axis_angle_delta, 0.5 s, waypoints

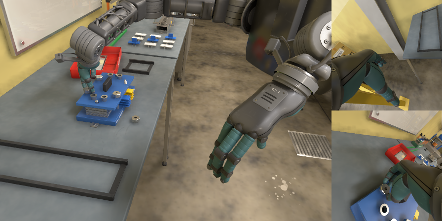R 594 -361 89, -1 1 -100, -21 -98 0, 19, tips 0 30 122, 23 66 124, 5 61 124, -11 43 56. L 495 235 229, 0 0 -100, -100 0 0, 96, tips 15 12 123, 21 -106 124, 4 -106 125, -12 -107 122. Base. Camera 792 433 533, -46 -69 -56, -85 53 5

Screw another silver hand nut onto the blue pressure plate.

right position: 0.2 0.0 0.1; rotation: 0.01 -0.01 1.00 64.0; gripper: 3.8; thumb: 2.0 -1.0 0.2; index: 0.0 0.5 0.1; middle: 0.1 1.1 0.2; ring: 0.1 -0.3 0.9
left position: 0.1 0.0 0.1
base: 0.0 0.0 0.0
